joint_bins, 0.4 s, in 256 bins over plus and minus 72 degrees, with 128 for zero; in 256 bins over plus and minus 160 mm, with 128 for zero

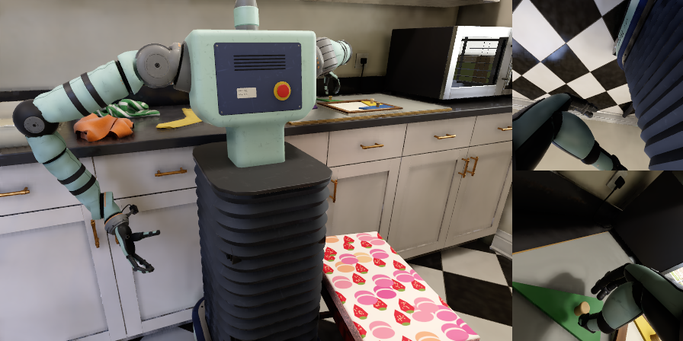R joints 80 69 -76 44 -146 89 -126, 590 -628 968, 1 -5 -100, 15 -99 5, 32, tips 12 17 105, 18 62 105, 4 62 105. L joints 1 74 -74 100 -95 63 -128, -40 306 670, -59 -81 -3, 38 -31 87, 81, tips 13 10 103, 18 -89 104, 3 -89 105. Torso joints 231. Base. Camera -840 304 1201, 87 -32 -37, -35 -94 0

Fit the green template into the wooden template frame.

123 126 129 127 129 123 132 51 128 136 128 128 121 128 128 121 128 128 128 128 128 128 128 128 255 128 128 128 128 128 128 128 128 128 128 128 128 128
